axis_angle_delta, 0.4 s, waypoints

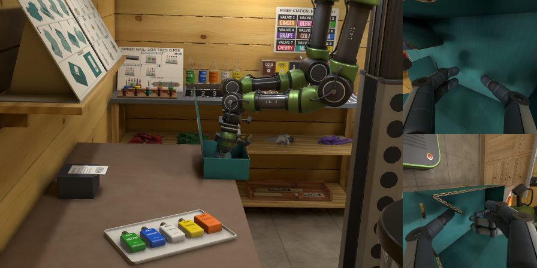R 411 -56 870, -7 74 -66, -6 66 75, 55, tips 0 -37 146, 12 35 147, -12 35 147. L 468 18 832, 14 -47 -87, 10 88 -46, 39, tips 0 28 145, 12 -28 147, -12 -28 147. Base. Camera 629 1788 1422, -5 -96 -27, -100 4 3

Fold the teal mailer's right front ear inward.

right position: -3.3 2.5 -0.4; rotation: -0.03 0.02 1.00 11.9; gripper: 5.5; thumb: 0.0 0.1 0.0; index: 0.0 0.0 0.0; middle: 0.0 0.0 0.0
left position: -0.1 0.1 -1.4; rotation: -0.92 0.19 -0.33 0.9; gripper: 7.1; thumb: 0.0 3.1 0.1; index: 0.0 -0.1 0.0; middle: 0.0 0.0 0.0
